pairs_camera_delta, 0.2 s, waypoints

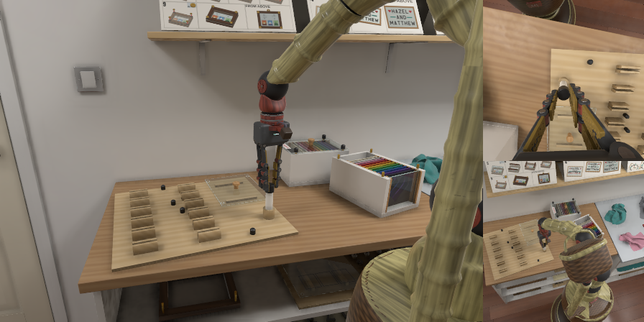R 83 61 938, 0 95 32, -90 14 -41, 25. Base. Camera 487, 0 -95 -32

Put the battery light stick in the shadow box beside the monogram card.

position x=+0 y=-6 z=-2 rotation rx=+0.0 ry=+0.0 rz=+0.1 grip=-25 | base forward=+0 left=+0 turn_left=+0.0
